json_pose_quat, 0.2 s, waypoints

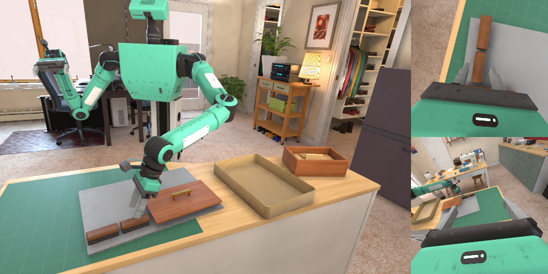R 412 -348 1153, 78 57 -27, 57 -82 -8, 110. L 780 248 799, 28 -29 -91, -73 -68 -1, 49. Base. Camera 1338 579 1293, -91 -19 -36, -22 97 5
{"right": {"position": [0.412, -0.348, 1.153], "rotation": [0.210, -0.769, -0.215, -0.564], "gripper": 0.110}, "left": {"position": [0.780, 0.248, 0.799], "rotation": [0.080, 0.897, -0.390, 0.193], "gripper": 0.049}, "base": [0.000, 0.000, 0.000]}

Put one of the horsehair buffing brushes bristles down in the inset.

{"right": {"position": [0.413, -0.348, 1.153], "rotation": [0.210, -0.769, -0.215, -0.565]}, "left": {"position": [0.780, 0.248, 0.768], "rotation": [0.080, 0.898, -0.389, 0.191]}}
